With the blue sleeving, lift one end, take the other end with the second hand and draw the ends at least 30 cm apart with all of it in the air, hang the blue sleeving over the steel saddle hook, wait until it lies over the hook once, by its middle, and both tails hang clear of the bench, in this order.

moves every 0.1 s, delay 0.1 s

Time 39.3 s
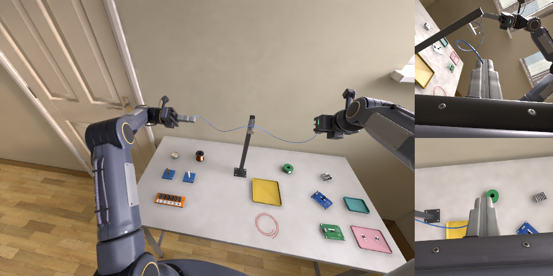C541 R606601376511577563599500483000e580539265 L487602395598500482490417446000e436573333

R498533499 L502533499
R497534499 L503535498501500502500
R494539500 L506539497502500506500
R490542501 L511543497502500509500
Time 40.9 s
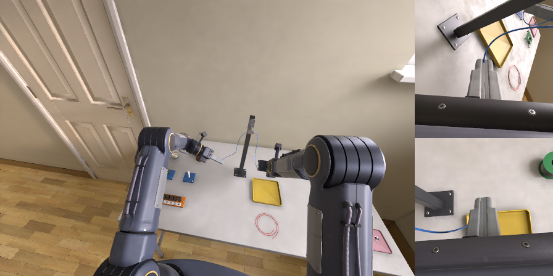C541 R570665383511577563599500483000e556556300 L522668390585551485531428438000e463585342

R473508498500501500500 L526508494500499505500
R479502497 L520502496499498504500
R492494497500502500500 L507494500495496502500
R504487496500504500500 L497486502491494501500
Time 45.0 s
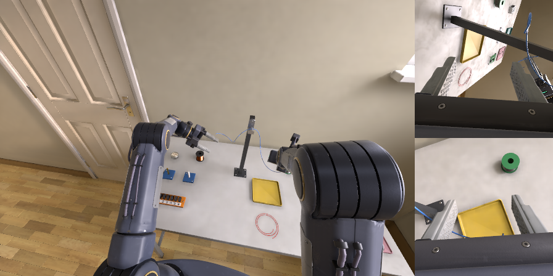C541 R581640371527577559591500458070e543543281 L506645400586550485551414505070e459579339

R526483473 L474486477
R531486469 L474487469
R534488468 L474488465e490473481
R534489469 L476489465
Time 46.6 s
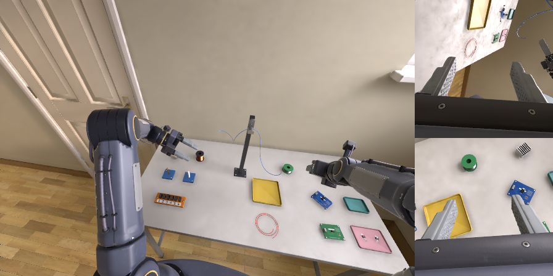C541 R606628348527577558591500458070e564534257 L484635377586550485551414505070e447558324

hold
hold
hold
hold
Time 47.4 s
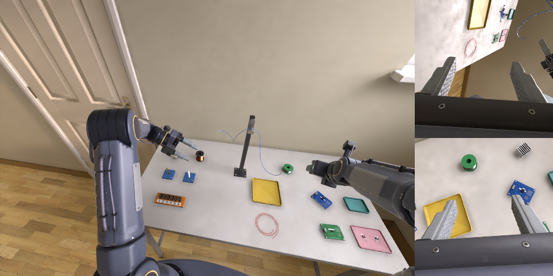C541 R606628348527577558591500458070e564534257 L484635377586550485551414505070e447558324

hold
hold
hold
hold
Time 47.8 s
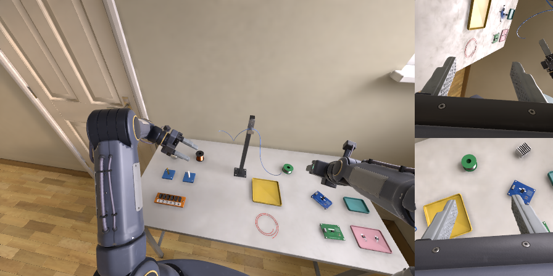C541 R606628348527577558591500458070e564534257 L484635377586550485551414505070e447558324

hold
hold
hold
hold
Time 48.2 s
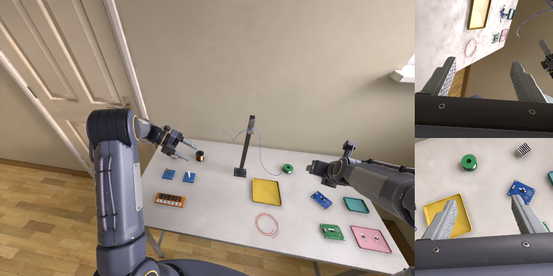C541 R606628348527577558591500458070e564534257 L484635377586550485551414505070e447558324

hold
hold
hold
hold
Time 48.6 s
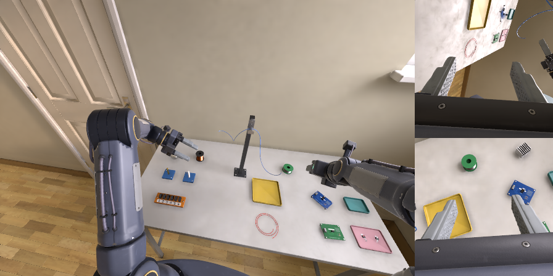C541 R606628348527577558591500458070e564534257 L484635377586550485551414505070e447558324

hold
hold
hold
hold
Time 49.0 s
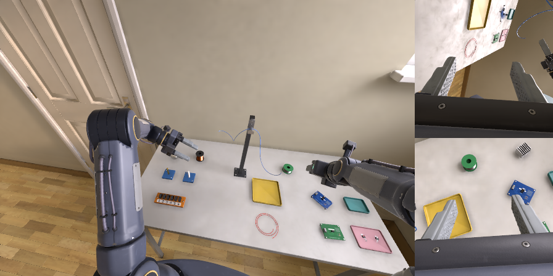C541 R606628348527577558591500458070e564534257 L484635377586550485551414505070e447558324

hold
hold
hold
hold
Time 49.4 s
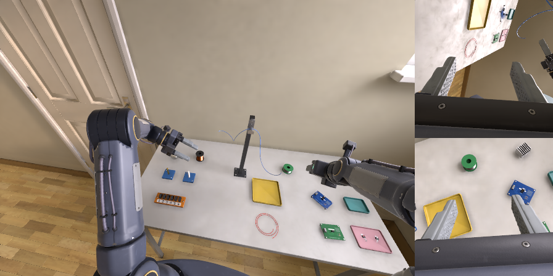C541 R606628348527577558591500458070e564534257 L484635377586550485551414505070e447558324

hold
hold
hold
hold
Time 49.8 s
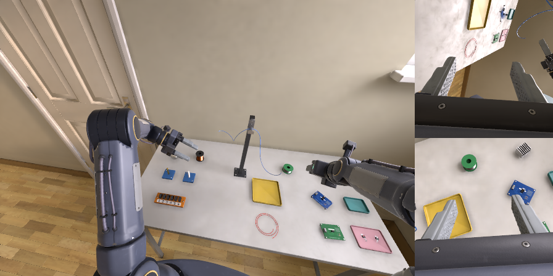C541 R606628348527577558591500458070e564534257 L484635377586550485551414505070e447558324

done
